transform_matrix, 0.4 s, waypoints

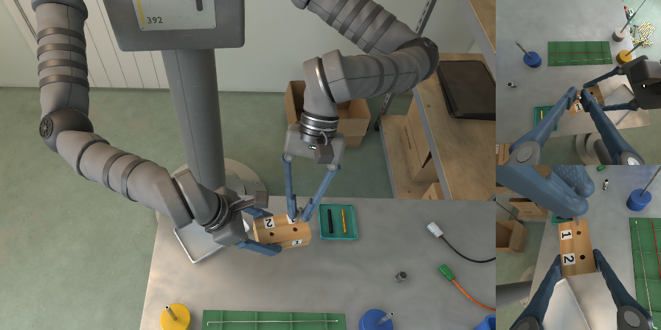R 560 182 75, -8 60 -80, 99 14 1, 59. L 563 237 173, 52 -16 -84, -30 -96 0, 7. Camera 886 121 819, -56 3 -83, 6 100 0
right matrix: -0.119 0.990 -0.077 0.560 0.789 0.142 0.598 0.182 0.602 0.010 -0.798 0.075; gripper: 0.059
left matrix: 0.803 -0.295 0.517 0.563 -0.249 -0.955 -0.158 0.237 0.541 -0.002 -0.841 0.173; gripper: 0.007

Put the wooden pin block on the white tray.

right matrix: -0.223 0.962 -0.158 0.564 0.768 0.273 0.580 0.164 0.601 0.008 -0.799 0.101; gripper: 0.045
left matrix: 0.803 -0.296 0.518 0.559 -0.249 -0.955 -0.160 0.220 0.542 0.000 -0.840 0.170; gripper: 0.000
